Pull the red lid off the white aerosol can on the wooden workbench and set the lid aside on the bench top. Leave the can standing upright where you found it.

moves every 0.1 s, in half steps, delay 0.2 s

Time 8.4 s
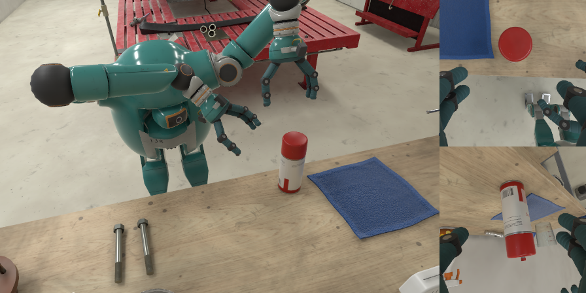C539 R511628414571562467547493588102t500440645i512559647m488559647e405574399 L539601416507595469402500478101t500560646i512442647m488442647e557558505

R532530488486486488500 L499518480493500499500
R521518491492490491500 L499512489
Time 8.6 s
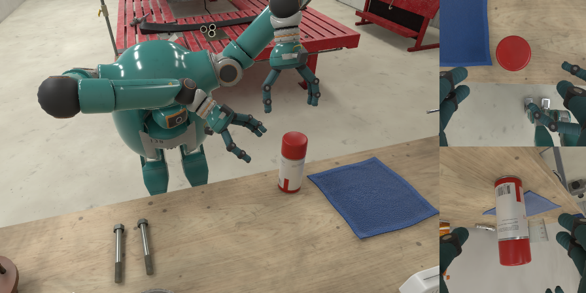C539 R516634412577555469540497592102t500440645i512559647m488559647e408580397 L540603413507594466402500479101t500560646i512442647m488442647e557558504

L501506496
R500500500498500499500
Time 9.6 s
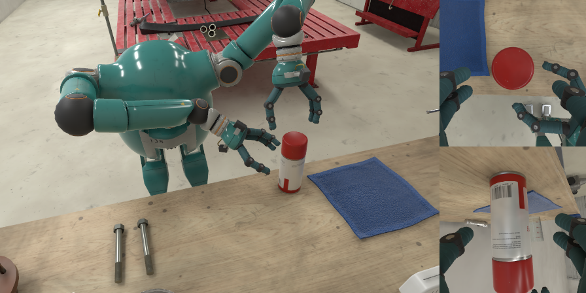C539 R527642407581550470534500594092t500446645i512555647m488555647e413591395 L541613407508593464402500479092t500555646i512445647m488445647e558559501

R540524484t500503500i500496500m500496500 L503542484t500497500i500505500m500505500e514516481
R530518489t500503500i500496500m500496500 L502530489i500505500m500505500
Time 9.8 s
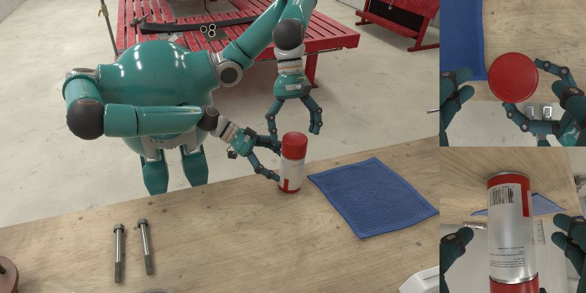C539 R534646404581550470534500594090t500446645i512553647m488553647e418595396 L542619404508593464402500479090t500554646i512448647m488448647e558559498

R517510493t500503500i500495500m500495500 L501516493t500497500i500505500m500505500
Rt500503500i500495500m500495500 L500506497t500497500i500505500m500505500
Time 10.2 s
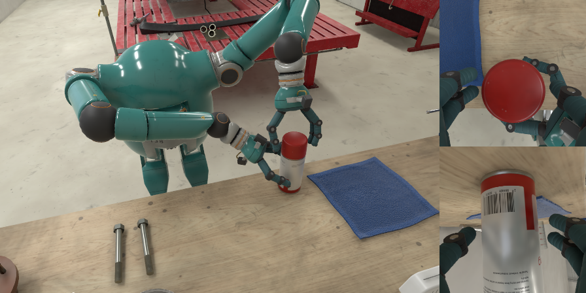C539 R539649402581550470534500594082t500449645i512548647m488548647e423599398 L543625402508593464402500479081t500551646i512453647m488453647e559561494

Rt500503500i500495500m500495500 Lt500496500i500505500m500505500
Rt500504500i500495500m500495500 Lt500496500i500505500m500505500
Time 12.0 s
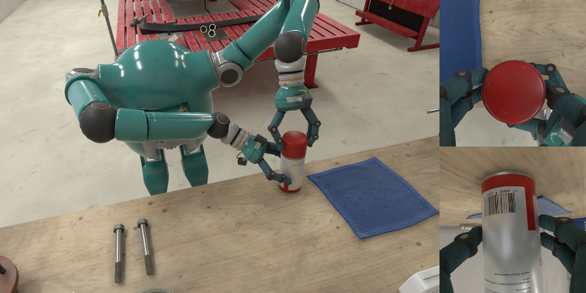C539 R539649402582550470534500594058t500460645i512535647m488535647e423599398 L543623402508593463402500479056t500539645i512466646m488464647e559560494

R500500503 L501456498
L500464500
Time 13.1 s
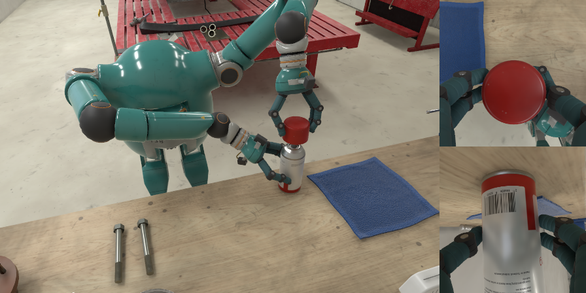C539 R539649402581550470534500594058t500460645i512535647m488536647e423599398 L542613402508593463402500479056t500539645i512466646m488464647e557558495

Rt500499500i500501500m500501500 L516506411503530500500e490510423
Rt500498500i500502500m500502500 L517514401502534501500e492524408
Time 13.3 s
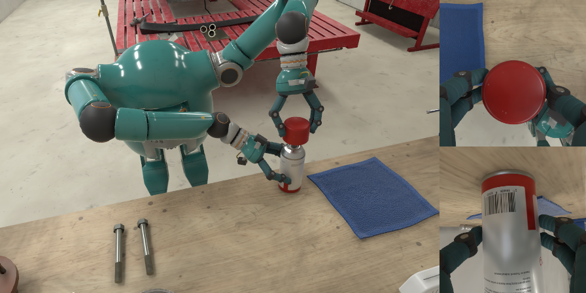C539 R539649402581550470534500594058t500460645i512535647m488536647e423599398 L543613399507593463402500482056t500539645i512466646m488464647e557558493

Rt500497500i500503500m500503500 L517528401500536500500e495536408
Rt500497500i500505500m500505500 L518544409500536500500e492542411
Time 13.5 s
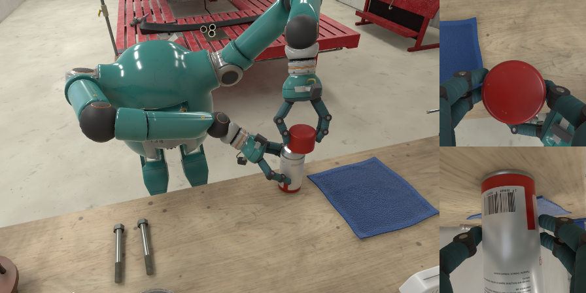C539 R539649402581550470534500594061t500458645i512536647m488536647e423599398 L545614390503593464400500493056t500539645i512466646m488464647e555559485

Rt500488500i500514500m500514500 L516566427500536500500e499552425
R497502500t500481500i500521500m500521500 L512586444500536500500e503556442
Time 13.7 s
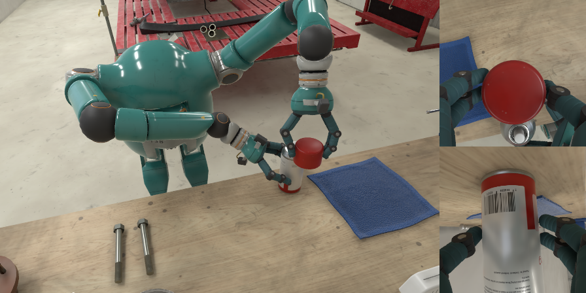C539 R539649402581550470534500594064t500457645i512538647m488538647e423599398 L546617379498593464400500506056t500539645i512466646m488464647e555562475

R485490505t500481500i500522499m500522499 L509596465500532500500
R465478512t500488500i500515499m500514499 L503600479500528500500
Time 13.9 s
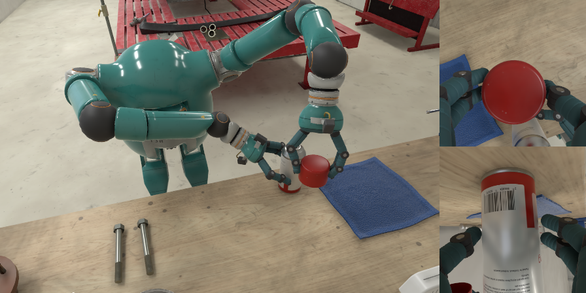C539 R539649402581550470534500594072t500453645i512542647m488543647e423599398 L548624371493594466402500520056t500539645i512466646m488464647e554568466

R441464523e454464486 L501592490499522502500e511544478
R421454527e439452485 L502586494500516500500e515546486
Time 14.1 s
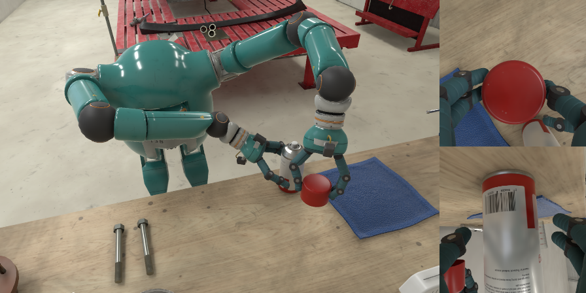C539 R538648402581550470534500594100t500440645i512557647m488557647e422598398 L549634367489594468405500532056t500539645i512466646m488464647e554574460

R416448530i500501500m500501500 L503568497498508499500e513538491
R419450530 L498552499e508524497
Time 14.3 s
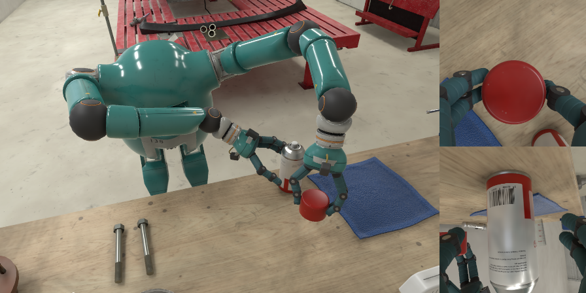C539 R532644405581550470534500594111t500435645i512563646m488563646e417595396 L549645365486594469408500540056t500539645i512466646m488464647e555578458

R428456525 L500534500e507516501
R446466519 L500518500
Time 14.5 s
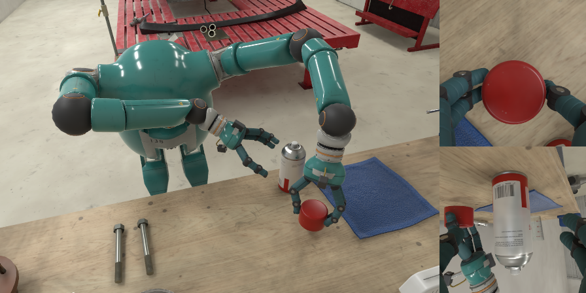C539 R523639408582550470534500594112t500435645i512564646m488563646e410589394 L549653365485594470410500543056t500539645i512466646m488464647e556583456

R471482512 L500508500
R490496505 L500504500
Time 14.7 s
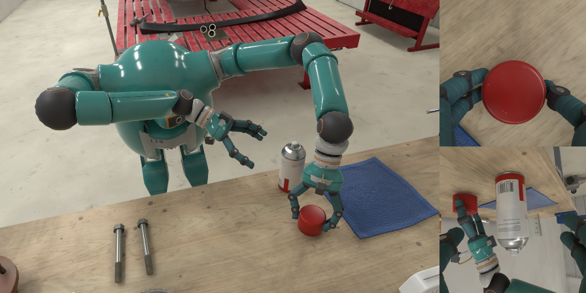C539 R514634411582550470534500594112t500435645i512564646m488564646e404585394 L549657365485594469410500543056t500539645i512466646m488464647e557585456

hold
hold
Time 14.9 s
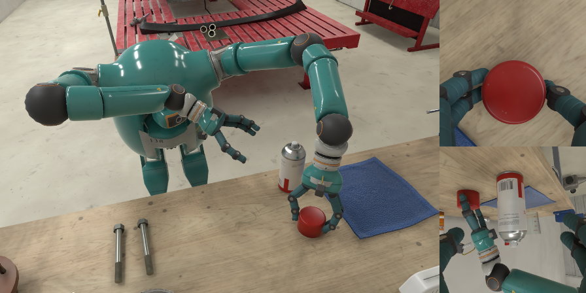C539 R511631412582550470534500594112t500435645i512564646m488564646e401583394 L549658365486594469410500543056t500539645i512466646m488464647e557585456

hold
hold
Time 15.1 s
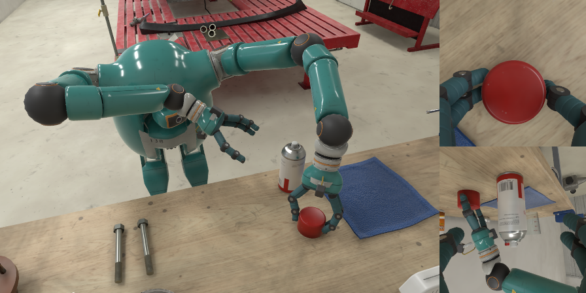C539 R511631412581550470534500594112t500435645i512564646m488564646e401583394 L549658365485594469410500543056t500539645i512466646m488464647e557585456

R501502498
hold
R500502500
hold
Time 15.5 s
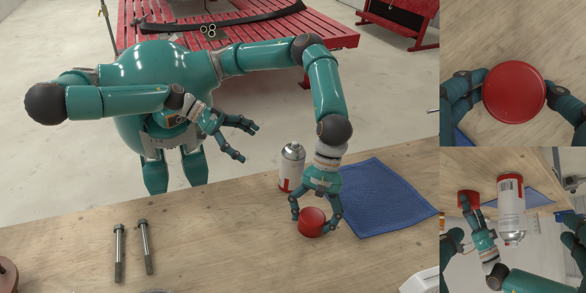C539 R511631412581550470534500594112t500435645i512564646m488564646e401583394 L549658365486594469410500543056t500539645i512466646m488464647e557585456

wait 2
L500502500t500480496i500516497m500517497
Lt500501500i500501500m500501500
Lt500501500i500499500m500499500
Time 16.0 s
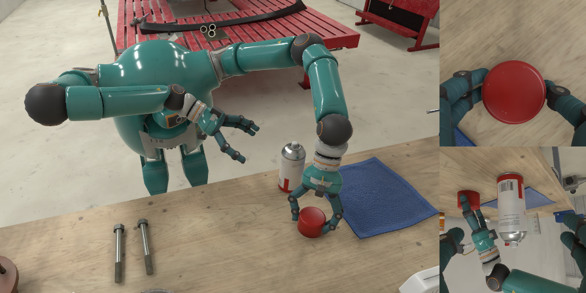C539 R511631412581550470534500594112t500435645i512564646m488564646e401583394 L549658365486594469410500543056t500539645i512466646m488464647e557585456

Lt500502500i500497500m500497500
Lt500502500i500496500m500496500
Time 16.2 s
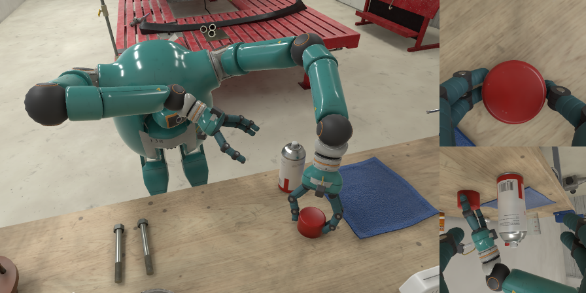C539 R511632412581550470534500594112t500435645i512564646m488564646e401583394 L549658365486594469410500543058t500540645i512466647m488464647e557585456

Lt500507500i500490500m500491500
Lt500515500i500482500m500484500
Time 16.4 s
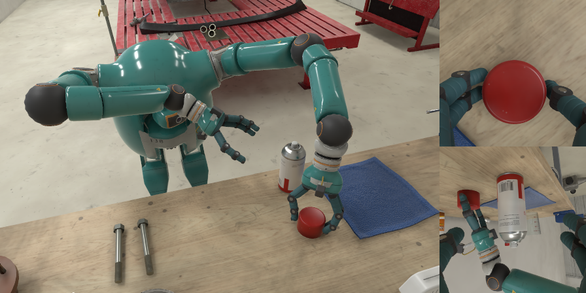C539 R511632412581550470534500594112t500435645i512564646m488564646e401583394 L549658365486594469410500543062t500542645i512464647m488462647e557585456

L500496500t500518500i500479500m500480500
L502474504t500513500
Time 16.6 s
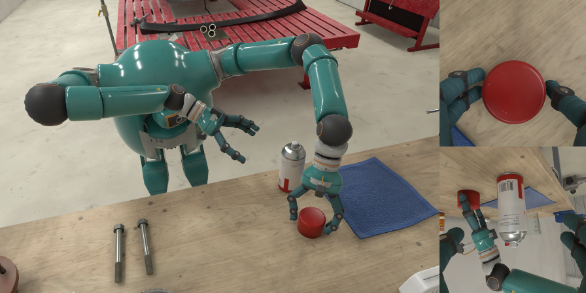C539 R511632412581550470534500594112t500435645i512564646m488564646e401583394 L549658365486594469410500543071t500546645i512459647m488457647e557585456

L505446510t500506500
L507422517
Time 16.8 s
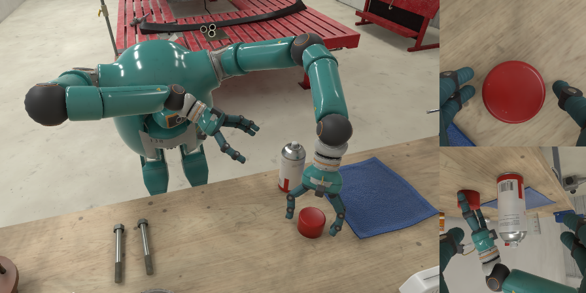C539 R511632412581550470534500594112t500435645i512564646m488564646e401583394 L549657365486594469410500543096t500558646i512445647m488445647e557585456

L510406522m500499500
L512408523
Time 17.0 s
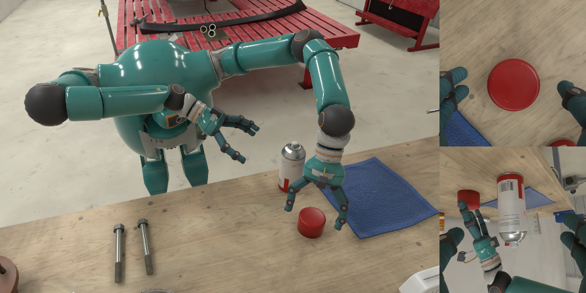C539 R511632412581550470534500594112t500435645i512564646m488564646e401583394 L550650366486594469410500543103t500561646i512441647m488440647e557583458

L510420522
L507452514
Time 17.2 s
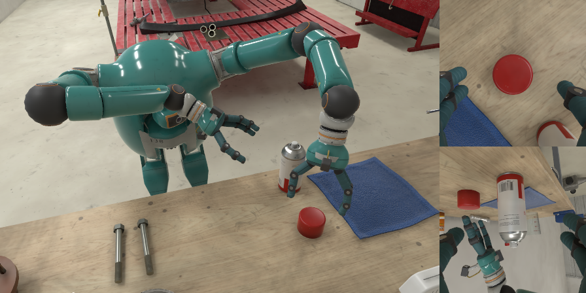C539 R511631412581550470534500594112t500435645i512564646m488564646e401583394 L551640369485594469410500543103t500561646i512441647m488440647e558579461

hold
hold
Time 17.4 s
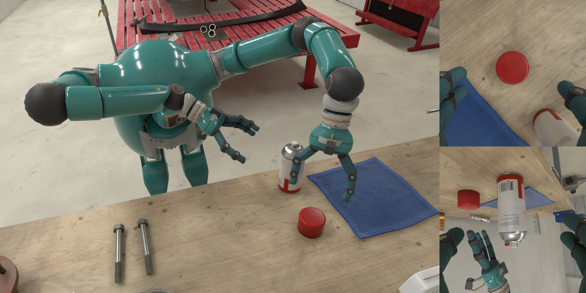C539 R511631412581550470534500594112t500435645i512564646m488564646e401583394 L552632371485594469410500543104t500561646i512441647m488440647e558576464

hold
hold
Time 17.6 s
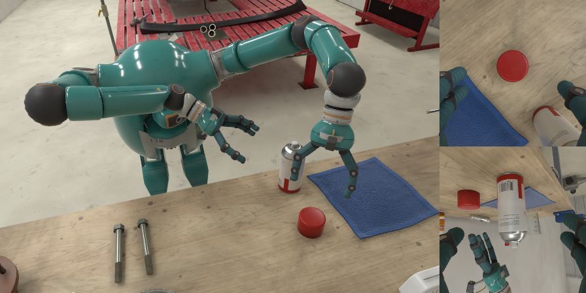C539 R511632412581550470534500594112t500435645i512564646m488564646e401583394 L552631371485594469410500543104t500561646i512441647m488440647e558576464

hold
hold
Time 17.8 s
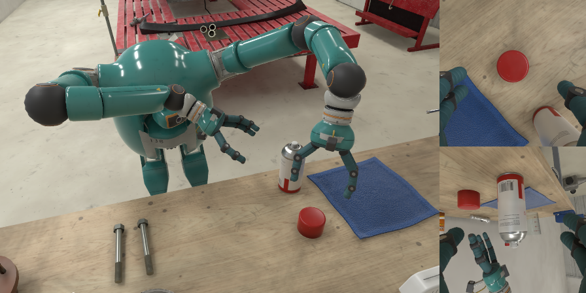C539 R511632412581550470534500594112t500435645i512564646m488564646e401583394 L552631371485594469410500543104t500561646i512441647m488440647e558576464

hold
hold
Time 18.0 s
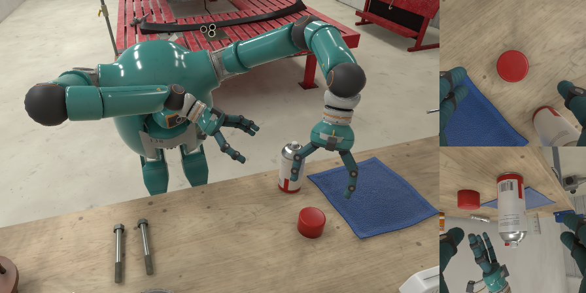C539 R511631412581550470534500594112t500435645i512564646m488564646e401583394 L552631371485594469410500543104t500561646i512441647m488440647e558576464

hold
hold
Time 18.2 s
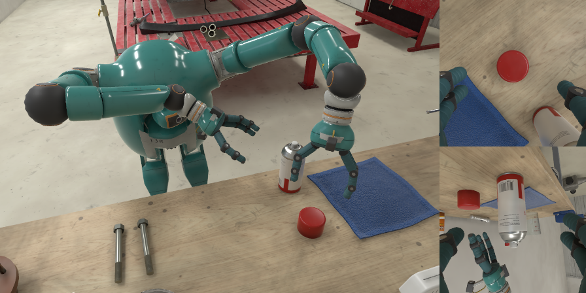C539 R511631412581550470534500594112t500435645i512564646m488564646e401583394 L552631371485594469410500543104t500561646i512441647m488440647e558576464

hold
hold
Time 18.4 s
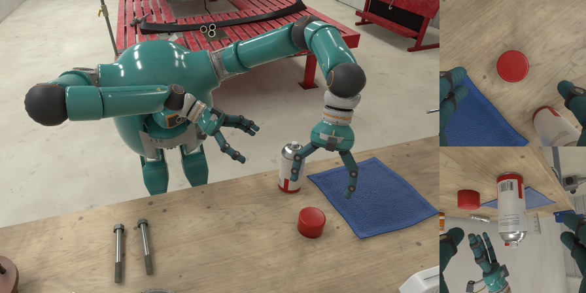C539 R511631412581550470534500594112t500435645i512564646m488564646e401583394 L552631371485594469410500543104t500561646i512441647m488440647e558576464

done
